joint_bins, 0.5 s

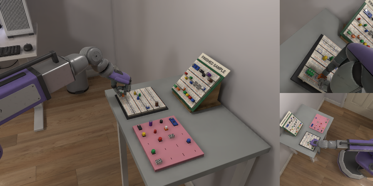R joints -42 96 80 -18 -63 30, 568 418 840, 0 0 -100, 96 26 0, 0, tips 15 40 122, 16 61 122, 6 34 78, -8 31 72, -17 31 64. Torso joints 480. Camera 597 -387 1379, 5 83 -56, 100 -7 -1

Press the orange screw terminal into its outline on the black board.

128 126 127 129 130 125 0 128 128 128 128 128 128 128 128 128 128 128 128 128 128 128 128
